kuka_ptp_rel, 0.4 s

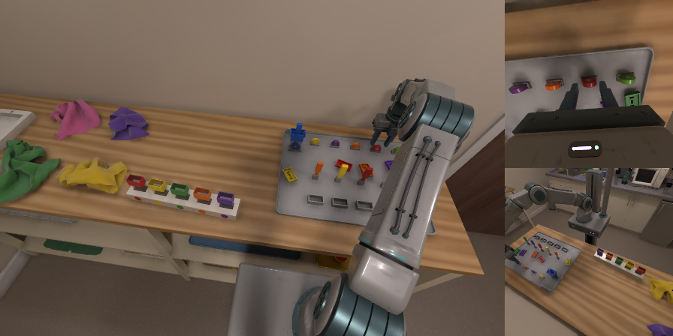R joints 22 62 4 57 -4 62 -17, 698 -232 912, 0 1 -100, -1 -100 -1, 40. Torso joints 569. Base. Camera -2 161 1573, 60 9 -79, 15 -99 0

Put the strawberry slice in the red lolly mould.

PTP_REL {A1 -0.22, A2 1.93, A3 -0.27, A4 -0.04, A5 -0.38, A6 -2.02, A7 -0.21}
